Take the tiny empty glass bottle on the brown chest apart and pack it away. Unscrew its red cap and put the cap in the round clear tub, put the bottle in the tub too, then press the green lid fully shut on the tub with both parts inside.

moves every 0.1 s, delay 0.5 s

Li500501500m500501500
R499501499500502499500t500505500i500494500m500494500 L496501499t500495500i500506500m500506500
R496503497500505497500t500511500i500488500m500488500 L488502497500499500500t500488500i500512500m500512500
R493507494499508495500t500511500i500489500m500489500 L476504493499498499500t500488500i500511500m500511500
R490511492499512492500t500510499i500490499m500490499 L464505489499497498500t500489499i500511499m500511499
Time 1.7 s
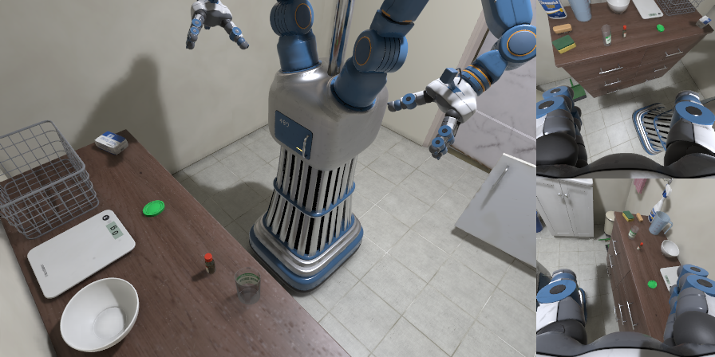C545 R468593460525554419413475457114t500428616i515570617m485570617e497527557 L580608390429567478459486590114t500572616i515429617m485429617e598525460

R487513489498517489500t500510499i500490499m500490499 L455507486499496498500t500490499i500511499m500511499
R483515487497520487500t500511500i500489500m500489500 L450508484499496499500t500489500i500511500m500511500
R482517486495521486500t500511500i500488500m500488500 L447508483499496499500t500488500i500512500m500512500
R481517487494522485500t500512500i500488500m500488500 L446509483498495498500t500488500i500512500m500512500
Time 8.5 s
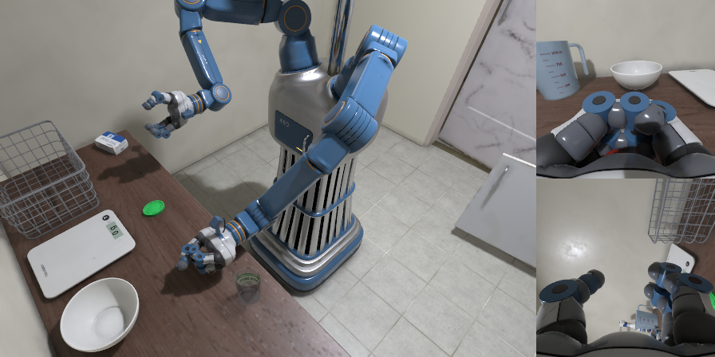C545 R422636435427488433491599492049t500463616i515535617m485535617e439590524 L456671342426500433433500574000t500511617i516515559m484515560e546614397

L500482501m500477479
L500468503503500501500m500476479
L500459508508499503500m500474479
L500464522520497507500m500472479
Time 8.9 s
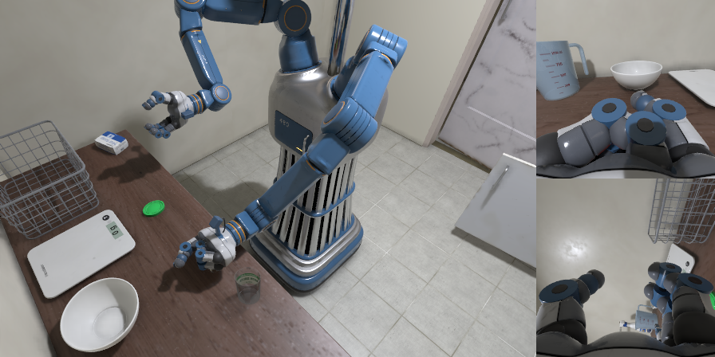C545 R422636435427488433491599492049t500463616i515535617m485535617e439590524 L456671342426500433433500574000t500518618i515511551m485507549e546614397

L499476535532496510500m500471479
L499485541537493512500m500470480
R501499499 L498491543538491513500
R505499494 L498493543537488513500
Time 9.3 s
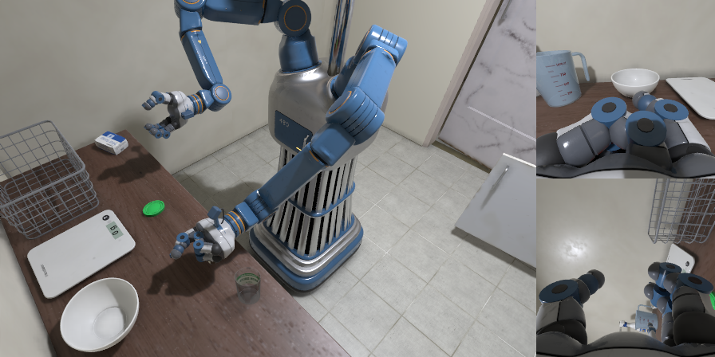C545 R421636435427488433491599492049t500463616i515535617m485535617e439590524 L456661343426501433433496574000t500520619i515511551m485506549e548607396

R510499487 L499494543537486513500e500484504
R514499480e501511486 L498494543536483512500
R517499475e500521486 L498494542535481511500
R519499474e500527487 L498494541533480510500
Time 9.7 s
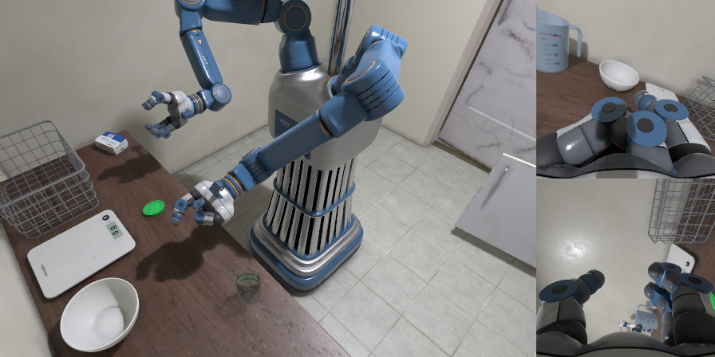C545 R422636435427488433491599492049t500463616i515535617m485535617e439590524 L456651358430522432431454556000t500520619i515511551m485506547e554591395

R519499475e501532488 L499495537529481509500
R518499477e502529488 L499497528522484507500m499470482
R518499479e504523486 L499498518515489504500
R517499479e505522486 L499499509507494502500
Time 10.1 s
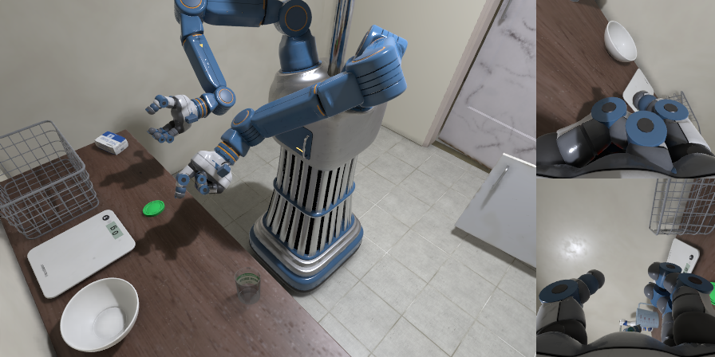C545 R426636428427488433491599492049t500463616i515535617m485535617e440592520 L455648377438546436437423506000t500520619i515511551m485506547e554584397

R516500481e506524487 L500500503502498500500
R513499484e506518488
R509499487e505514491
R506499489e504510493
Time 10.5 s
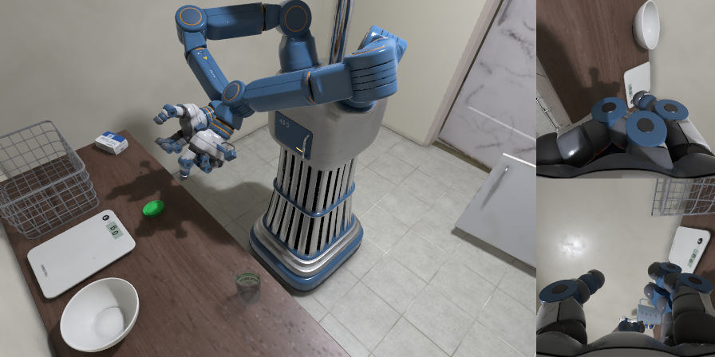C545 R434635417427488433491599492049t500463616i515535617m485535617e440605514 L455646391447562442451422461000t500520619i515511551m485506547e552583398

R503499491e503510496
R502499495e502505497 Lm500470482
Re501500498
hold
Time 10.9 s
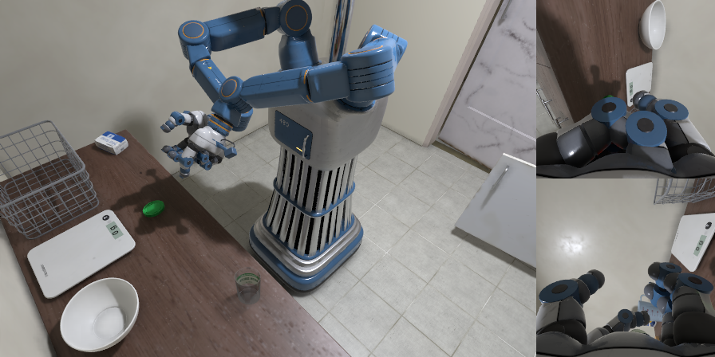C545 R440635409427488433491599492049t500463616i515535617m485535617e442614508 L455646392449564443452424457000t500520619i515511551m485506547e550583398

R500500500
hold
hold
hold
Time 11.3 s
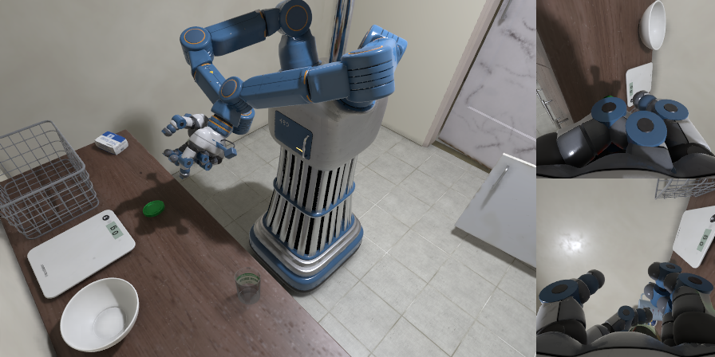C545 R442635406427488433491599492049t500463616i515535617m485535617e444618506 L455646392449564443452424457000t500520619i515511551m485506547e550583398

Rt500502501i500500501m500500501
Rt500514502i499496503m500496503
Rt500529500i498493505m500493505
Rt500541492i497490506m500490506
Rt500538488i498494505m500494505
Ri499492502m500492502
Rt500514490
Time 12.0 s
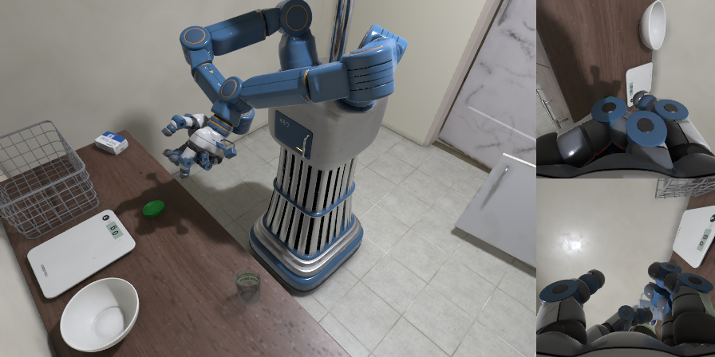C545 R442635406427488433492599492049t500464616i515535618m485535618e444617506 L455646392449564443452424457000t500520619i515511551m485506547e550583398

Rt500505496i500490498m500488497
Rt500493504i502462476m500461474
Rt500481511i503457436m500457433
Rt500474512i502483412m501483414
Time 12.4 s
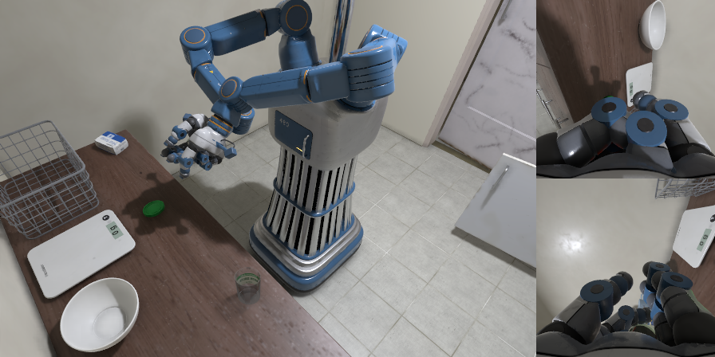C545 R442635406427488433492599492006t500502612i513530625m485530625e444617506 L455646392449564443452424457000t500520619i515511551m485506547e550583398

Rt500479508i496504420m503506423
Rm503520448
Ri499519478m502519469
Rt500496500m500518473
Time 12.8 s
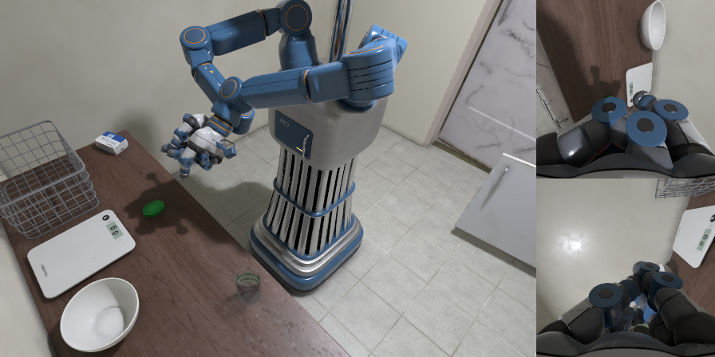C545 R442635406427488433492599492000t500506609i515511619m483508617e444617506 L455646392449564443452424457000t500520619i515511551m485506547e550583398

Rt500496500m500520471
R502499501499499500500m500524469 L500501500501500499500
R502498501498499502500m500527468e500508503 L501502500503500497500
R502497501497499503500m500528469e501513503 L501503500506500494500
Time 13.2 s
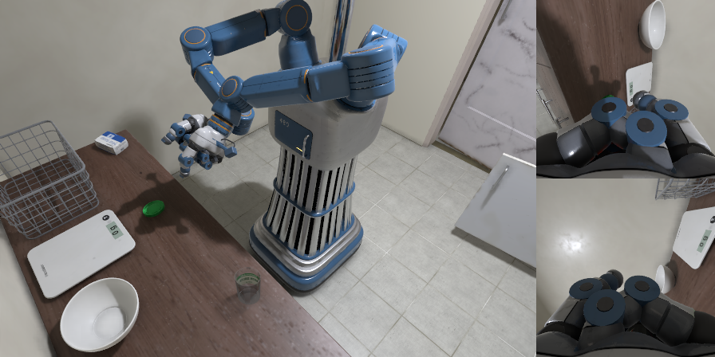C545 R441635406427488433491599492000t500485618i515488551m485492557e444617505 L455646393449564443452423457000t500520619i515511551m485506547e550583398

R502496502496499504500m499529467e501513504 L502504501508500492500
R503496502495499504500m499532469e501510503 L502504502509500491500
R503496502494499505500m499531470 L503504502509500491500
R503497502495499505500 L503504502509500491500
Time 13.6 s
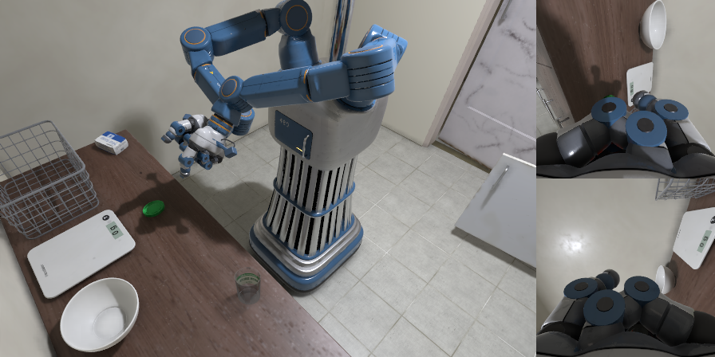C545 R441635406427487433490599491000t500481618i515488551m485492557e444618505 L455646393449565444451424456000t500520619i515511551m485506547e550583398

R502497502495499505500m499533472 L503504502509500491500
R502497502495499505500 L503504502509500490500
R502497502495499505500m499532472 L503503503509500490500
R502497501495499505500m499531472 L503503503509500491500
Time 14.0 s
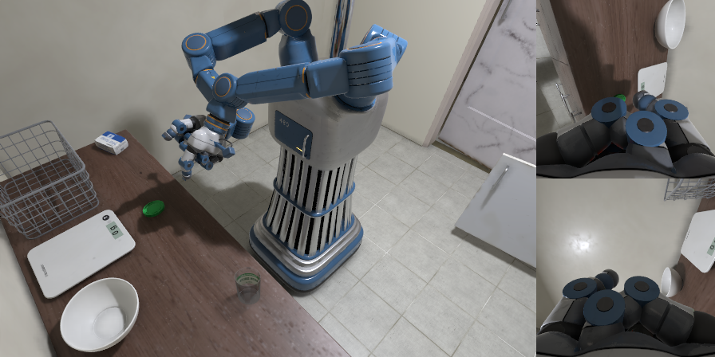C545 R442634406427479435484598486000t500480618i515488551m485493556e445623506 L456648394458576451444436448000t500520619i515511551m485506546e549582399

R503497502495499505500 L503503503509500491500
R503497502496499504500 L503502503508500491500
R502498502497499503500 L503501502507500493500
R502499501498500502500m499531471 L502501501505499495500
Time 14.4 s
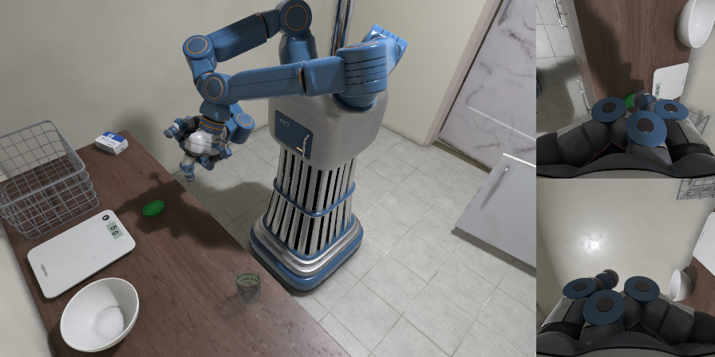C545 R442633406430469436477595479000t500480618i515488551m485493556e445624505 L457650395469587461436451441000t500520619i515511551m485506545e547582400

R502500501499500501500
Rm499533472
hold
Rm499532472
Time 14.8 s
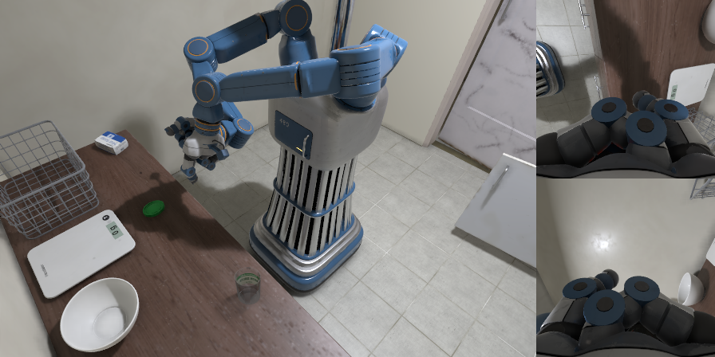C545 R443632407432460438470592473000t500480618i515488551m485493556e446625504 L458651396480594472430466437000t500520619i515511551m485506545e545583401

hold
Rt500498501i499512486m500509479
Rt500488504i500500501m500499494
Rt500472504i501499534m500494525
Rt500459500i502524563m500517555
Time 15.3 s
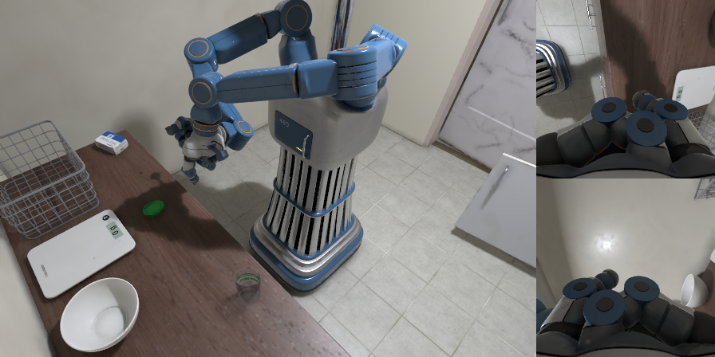C545 R443632407433458439469591471000t500480618i515488551m485493556e446626504 L459651396483595475430470436000t500520619i515511551m485506545e543584401

Rt500461495i502568566m500561560
Rt500470492i499584543m500581540
R500499500
Rt500491496
Ri499521494m500521494
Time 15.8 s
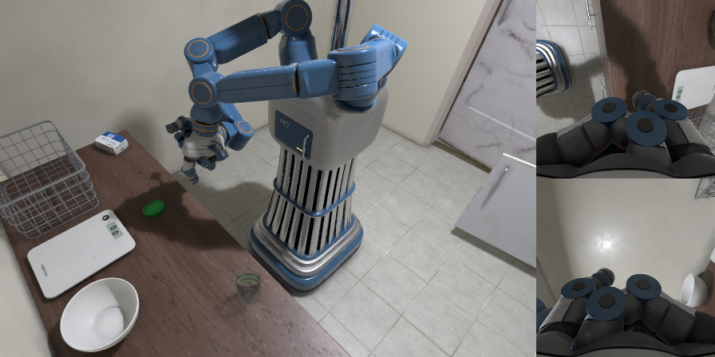C545 R443632407433458439469591471000t500470622i516486556m485490563e446626504 L459651396483595475430470435000t500520619i515511551m485506545e543584401

hold
R498499503t500503501i500500498m500501498
R494500508t500511500i500492499m500493498
R487500516t500513500i500489499m500490499
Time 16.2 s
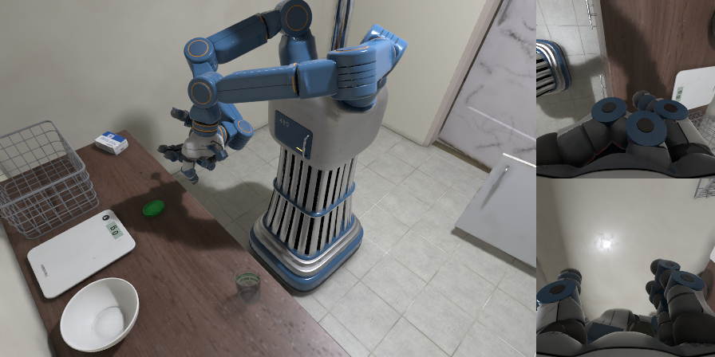C545 R443632407433458439469591471094t500432617i516549623m484549624e446626504 L459651396483595475430471435000t500520619i515511551m485506545e543584401

R479501527499499500500t500511499i500489499m500490499
R476501531497494497500t500510499i500489499m500489499
R484502525492481491500t500511500i500488500m500489500
R493504516488470485500t500512500i500487500m500488500
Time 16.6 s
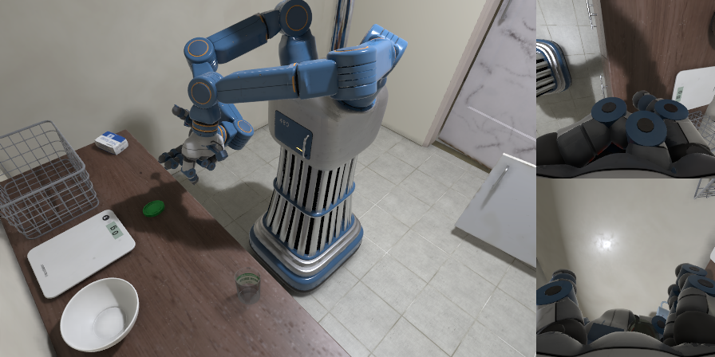C545 R443632407433458439469591471114t500429616i516568618m484568618e446625504 L459651396483595475430471435000t500520619i515511551m485506545e543584401

R499505509488466481500t500512500i500487500m500488500
R503504504490466479500t500512500i500488500m500488500 L500499500499500501500
R504504503493466477500t500512500i500488500m500488500 L499498499496500504500m499470483
R504504504496466476500t500512500i500489500m500488500 L497496497492500509500
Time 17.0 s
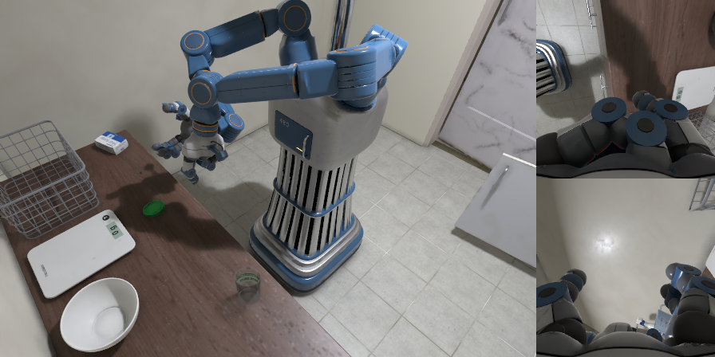C545 R434632417435458437472591469090t500442616i516555617m484556617e441623516 L459651396483595475430471435000t500520619i515511551m485506545e543584401

R504504504498466475500t500504500i500497500m500497500 L494493494486500516500e513493496
R503505503501467474500t500501500i500499500m500499500 L493491493481500520500e514493496
R503505503504468473500t500504500i500497500m500496500 L494489493478500523500e512497496
R503504503507469472500t500508498i500495499m500494499 L494487494478501525500
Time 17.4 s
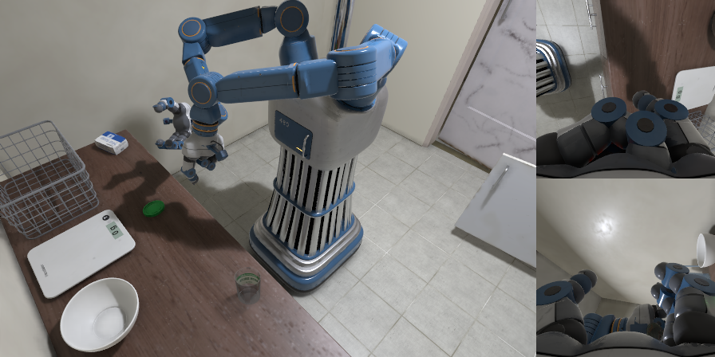C545 R433634422459460418517585450064t500455616i516541617m484543617e438619533 L458651396483595474430470435000t500520619i515511551m485506545e543584401

R504503503510470472500t500502500i500499500m500499500 L495486496479501524500m500470483
R504503502512471472500t500502500i500499500m500498500 L496487497482500520500
R504504503515472472500t500507498i500494499m500494499 L497491498487500515500
R504504503518473472500t500501500i499500500m500499500 L498494499492500509500
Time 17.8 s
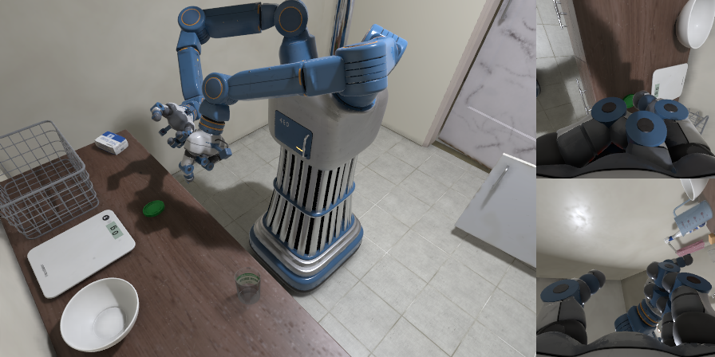C545 R435636424490467406568566470048t500464616i516534617m484535618e437613540 L456649394464582456439444444000t500520619i515511551m485506545e548581400

R504503503521474473500t500499500i500500501m500499500 L500497500496500504500
R504503502523476475500i500502501
R504503502523479478500
R506503499521483482500
